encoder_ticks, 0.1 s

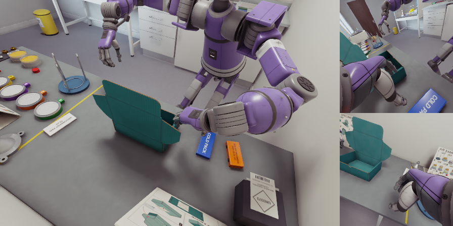R joints 136 81 -108 113 97 -47 18, 490 -274 957, -8 28 -96, 96 29 0, 39, tips 15 20 125, 21 74 125, 4 75 125, -12 74 121. L joints 102 50 -65 76 115 -91 -56, 508 225 926, -25 -2 -97, -7 100 0, 77, tips 15 -1 124, 21 -93 126, 4 -92 125, -12 -93 121. Torso joints 378. Base. Camera 844 378 1378, -53 -42 -74, -68 73 8
3594,2975,824,3335,3154,1511,2251,39,15,20,125,21,74,125,4,75,125,-12,74,121,3204,2620,1310,2913,3356,1018,1410,77,15,-1,124,21,-93,126,4,-92,125,-12,-93,121,378,0,0,2048

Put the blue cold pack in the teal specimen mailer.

3594,2974,824,3335,3154,1511,2250,39,15,20,125,21,74,125,4,75,125,-12,75,121,3204,2621,1310,2914,3356,1018,1411,77,15,-1,124,21,-93,126,4,-93,125,-12,-94,121,378,0,0,2049
